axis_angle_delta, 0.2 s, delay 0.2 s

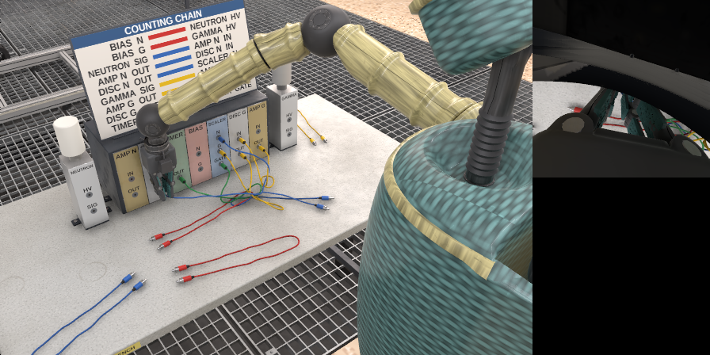R 868 80 68, 6 -1 -100, -14 -99 0, 12. Camera -209 644 961, 61 -53 -59, -67 -74 -3

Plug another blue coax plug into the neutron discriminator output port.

position: 0.0 0.0 0.0; gripper: 0.7
